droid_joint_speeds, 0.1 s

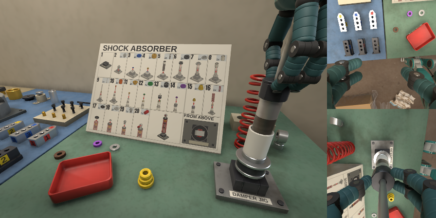R joints 109 43 -83 93 -77 85 61, 463 -43 228, 1 -1 -100, -98 -19 0, 29, tips 0 -23 145, 12 21 146, -12 24 147. L joints 69 119 -50 114 -65 90 -71, 316 464 307, 0 0 -100, 0 -100 0, 60, tips 0 39 145, 12 -38 146, -12 -38 146. Torso joints 473. Base. Head 22 25. Camera 194 34 278, 84 34 -42, 37 -93 0

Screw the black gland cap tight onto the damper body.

[0.07, 0.02, -0.11, 0.01, 0.06, -0.08, 1.90, 0.89, 0.000, 0.019, -0.018, 0.000, -0.020, -0.010, 0.000, -0.010, -0.010, 0.00, 0.00, 0.00, 0.00, 0.00, 0.00, 0.00, 0.52, 0.000, 0.000, 0.000, 0.000, 0.000, 0.000, 0.000, 0.000, 0.000, 0.000, 0.000, 0.000, 0.00, 0.00, 0.00]
